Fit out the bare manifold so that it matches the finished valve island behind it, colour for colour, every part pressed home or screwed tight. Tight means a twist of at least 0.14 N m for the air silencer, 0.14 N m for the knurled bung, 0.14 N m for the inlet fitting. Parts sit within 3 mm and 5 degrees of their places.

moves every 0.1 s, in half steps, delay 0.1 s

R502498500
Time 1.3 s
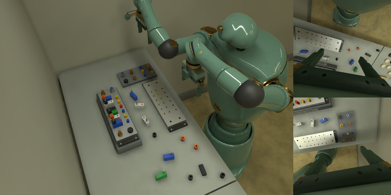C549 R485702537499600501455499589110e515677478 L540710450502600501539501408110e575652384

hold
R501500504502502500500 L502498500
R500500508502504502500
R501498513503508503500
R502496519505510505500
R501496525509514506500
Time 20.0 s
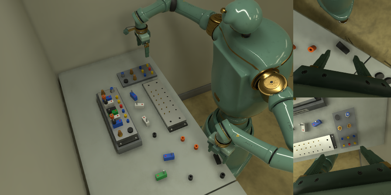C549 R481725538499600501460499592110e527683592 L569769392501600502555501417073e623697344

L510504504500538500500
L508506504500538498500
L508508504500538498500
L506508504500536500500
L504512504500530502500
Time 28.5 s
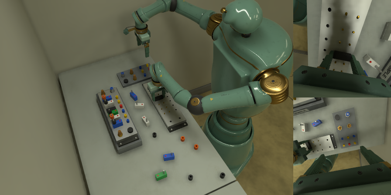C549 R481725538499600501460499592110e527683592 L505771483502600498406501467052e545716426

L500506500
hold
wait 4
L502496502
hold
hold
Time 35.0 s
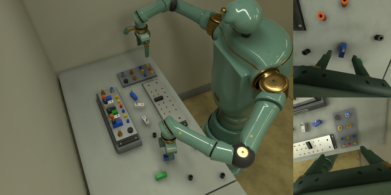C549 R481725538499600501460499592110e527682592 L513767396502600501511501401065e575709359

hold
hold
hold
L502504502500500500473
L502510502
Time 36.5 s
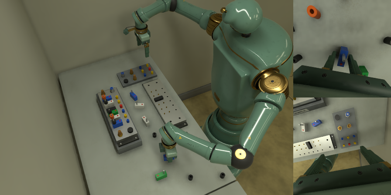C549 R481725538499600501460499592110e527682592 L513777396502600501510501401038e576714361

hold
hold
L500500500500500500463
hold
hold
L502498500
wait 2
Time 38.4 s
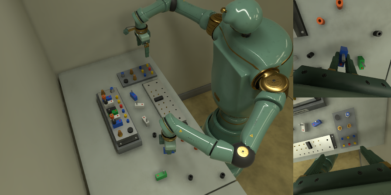C549 R481725538499600501460499592110e527682592 L514762398502600501491501400019e575707359

L501484528500540500500
L501488530500540500500
L501490532500538500500
L503492532500538500500
L503496534500538500500
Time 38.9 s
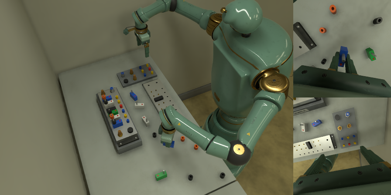C549 R481725538499600501460499592110e527682592 L514759405502600500461501408019e572706361

L503498534500538500500
L501498532500538500500e485514517
L501498532500540500500
L501500532500540500500
L499498532500538500500
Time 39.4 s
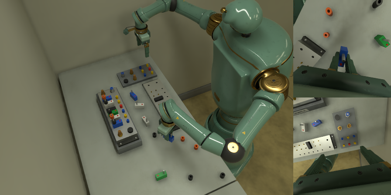C549 R481725538499600501460499592110e527682592 L515759413502600499431501428019e568709365

L501498534500538500500
L503498534500538500500
L503498532500538500500
L501498532500540500500
L501500532500540500500
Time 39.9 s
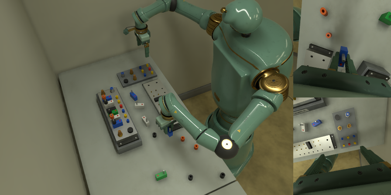C549 R481725538499600501460499592110e527682592 L515759421502600498409501460019e563711370

L501500534500538500500
L501500532500538500500
L501500532500538500500e487516521
L501498532500538502500
L501498532500538502500
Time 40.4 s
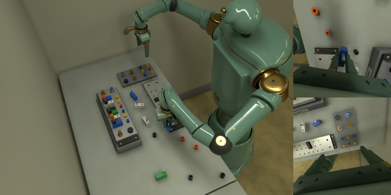C549 R481725538499600501460499592110e527683592 L515759429501600498400501494019e560714376

L501498532500540500500
L501500532500540500500
L501500534500538500500
L501500532500538500500
L503498532500538500500
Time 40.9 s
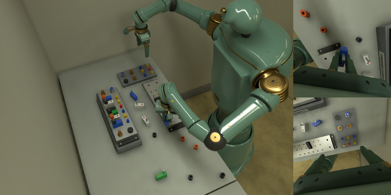C549 R481725538499600501460499592110e527683592 L514759436500600497404501529019e556716382

L503498534502538500500
L503498534500538500500e491514528
L503498532500540500500
L503498532500540500500
L501500532500538502500
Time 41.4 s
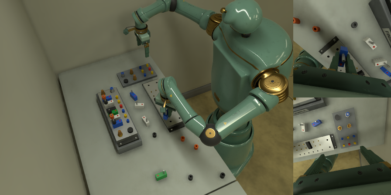C549 R481725538499600501460499592110e527683592 L514759444500600498421501561019e553718389

L501502534500538502500
L501504534500538500500
L501504532500538500500
L501504532502538500500e497518532
L501508530502538500500e501522532
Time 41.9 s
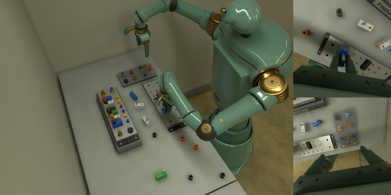C549 R481725538499600501460499592110e527683592 L513760453499600498447501585019e552721397

L501514526500536500500e503522530
L501520516500528502500e507524522
L500526506500518502500e509528514
L500522500500508500500
L500516500
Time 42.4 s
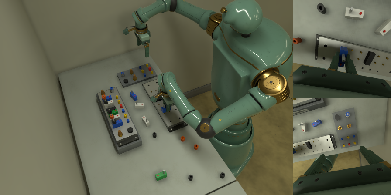C549 R481725538499600501460499592110e527683592 L512766456498600499466501594019e553728402

hold
hold
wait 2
L502500498500502500500
L504502498
hold
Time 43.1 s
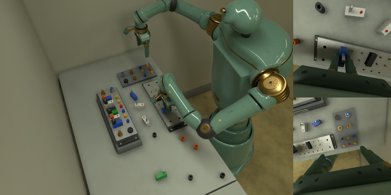C549 R481725538499600501460499592110e527683592 L512767456498600499467501594019e554729402

L504502498
L504502498
L504504500500502500500
L502504500
L502504500
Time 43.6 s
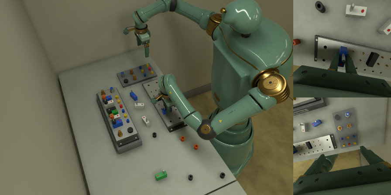C549 R481725538499600501460499592110e527683592 L513767456498600499468501595019e554729402

L500502500
L500502500
L500502502
L500504502
L502506500
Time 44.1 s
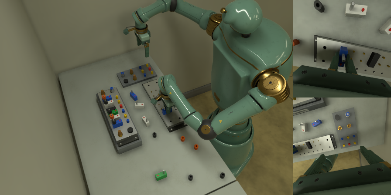C549 R481725538499600501460499592110e527683592 L513768456499600499468501595019e555730402

L502506500
hold
hold
L502506500
L502510500
L500512500
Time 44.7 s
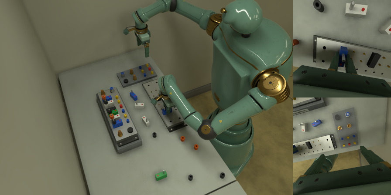C549 R481725538499600501460499592110e527683592 L513769456498600499468501595019e555730402

L500512500500500500500
L500512500
L500514500
R498500500 L500514500
hold
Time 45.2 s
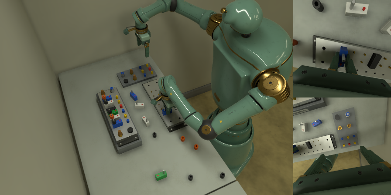C549 R481725538499600501460499592110e527683592 L513770456498600499468501595019e555731403

L502510500
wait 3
L502508500
L502504500
L502500500
L502498500
L502496500
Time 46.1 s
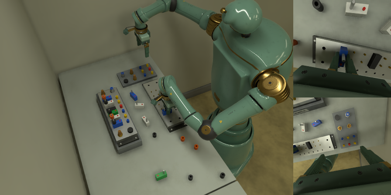C549 R480725538499600501460499592110e527683592 L513770456498600499468501595019e555731402

hold
L502494500
hold
hold
L502494500500500500521
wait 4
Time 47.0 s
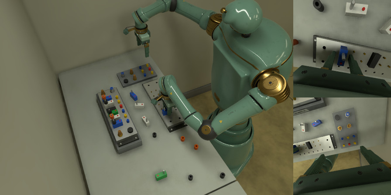C549 R480725538499600501460499592110e527683592 L513769456498600499468500595040e555730402

hold
L502494500
L502486500
L500474498
L500462498
L500448496
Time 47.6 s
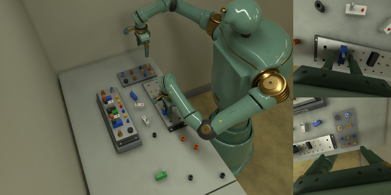C549 R480725538499600501460499592110e527683592 L513767456498600499468501595040e554728401

L500440490e483456485
L495446466e491462470
L493460436e506472450
L492480414e521488439
L492496402e531502437
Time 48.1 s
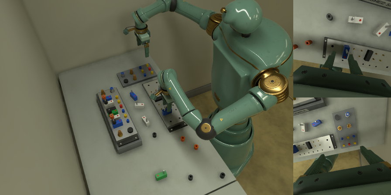C549 R480725538499600501460499592110e527683592 L512754449498600499468501595040e551719394

L492506400e536510441
L488508399e538510448
L488506399
L488506399e534494449
L486506401e532492455
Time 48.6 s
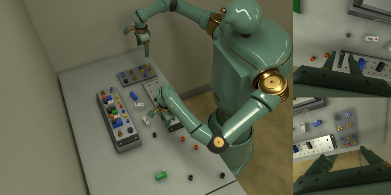C549 R480725538499600501460499592110e527683592 L509755421498600499468500595040e563720376

L486506399
L488508399
L488508399
L490508398
L490506398
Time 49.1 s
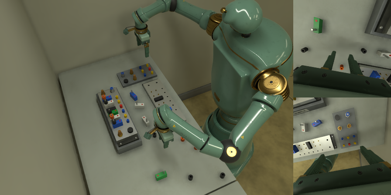C549 R480725538499600501460499592110e527683592 L506756397498600499468500595040e569720369

L490508404e516508491
L490510413e510510498
L491516426
L493524438
L494530462
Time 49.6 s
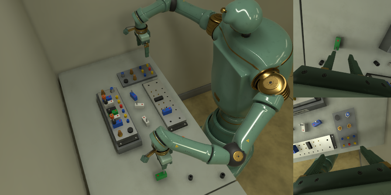C549 R480725538499600501460499592110e527682592 L503760371499600499468500595040e573722367

L497534484
L498528498
L500518502
hold
hold
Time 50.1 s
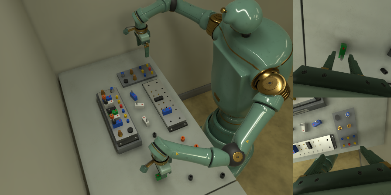C549 R480725538499600501460499592110e527682592 L502767367498600499468501595040e574725369

hold
L502506502
L504512502
L504516502
L502516502
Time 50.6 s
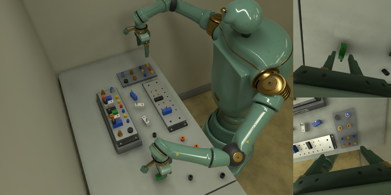C549 R480725538499600501460499592110e527682592 L502769368498600499468501595040e574725369

L502518502
L502520502
L502520500
L500518500
L500516498
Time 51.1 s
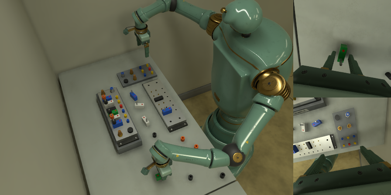C549 R480725538499600501460499592110e527682592 L503774368498600499468501595040e575728370

L500514500
hold
L502502500
hold
hold
L500498500500502500460
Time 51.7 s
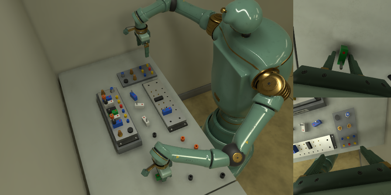C549 R480725538499600501460499592110e527682592 L503776368498600499468501595040e575729371

hold
L502498500500500500500
L502500500
hold
hold
L500492500
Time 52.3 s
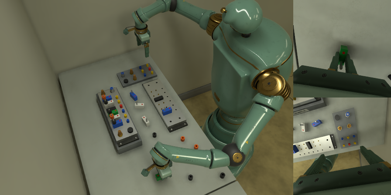C549 R480725538499600501460499592110e527682592 L503776368498600499468501595019e575729371

L500484500
L500472500
L500464500
L500452500
L500442500
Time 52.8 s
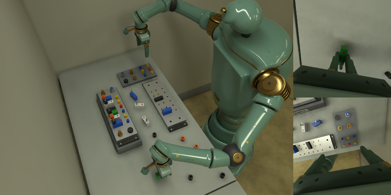C549 R480725538499600501460499592110e527682592 L502771368498600499468501595019e574727369

L500432502500498500500
L502426502500494500500
L504434510500484500500
L505452522500470498500
L503468532500462498500
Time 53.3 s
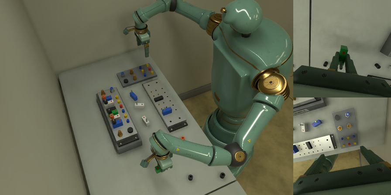C549 R480725538499600501460499592110e527682592 L503755369498600498463501593019e573718365

L500476540502462500500
L502484544502462500500
L504492546502462500500
L502496546500462500500
L500498546500462500500e490498508
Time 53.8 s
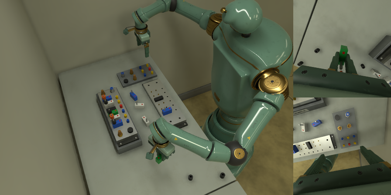C549 R480725538499600501460499592110e527682592 L504749379499600498434501575019e571713364

L500498546500462500500
L502498546500462500500
L504496546500462500500
L504498548502462500500
L502498548502462500500
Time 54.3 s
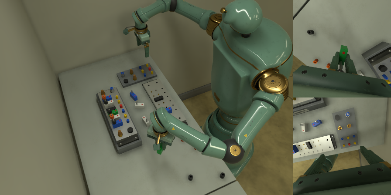C549 R480725538499600501460499592110e527683592 L505749392499600497411501545019e568710366

L502498550500462500500
L502498548500462500500
L502498548500462500500
L500498546500462500500
L502498546500462500500
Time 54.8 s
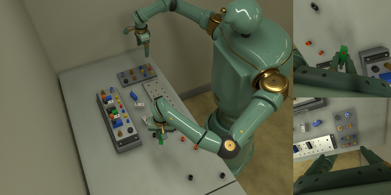C549 R480725538499600501460499592110e527683592 L506749405500600497401501515019e564708368

L502498548502462500500
L504500548502464500500
L502500548500464500500e481496519
L502498546500462500500e481496521
L502498548500462500500
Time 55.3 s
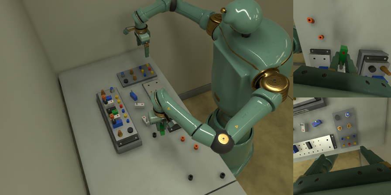C549 R480725538499600501460499592110e527683592 L507749419501600498403501477019e558705374

L502498548500462500500
L502500548500462500500
L502502546502462500500
L502500546502462500500
L502498546500462500500
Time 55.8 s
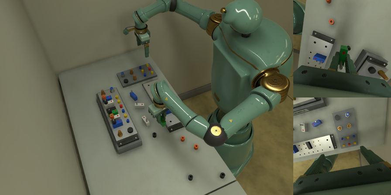C549 R480725538499600501460499592110e527683592 L507750432502600498416501445019e553702380

L502496546500462500500
L502496548500462500500
L504498546500464500500
L502498546500464502500
L504498546502462500500
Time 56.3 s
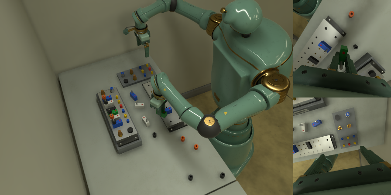C549 R480725538499600501460499592110e527683592 L507750445503600499440500420019e548698388

L504498546502462500500e485494531
L502498546500462500500
L502500548500462500500
L502498548500462500500
L502498546500462502500
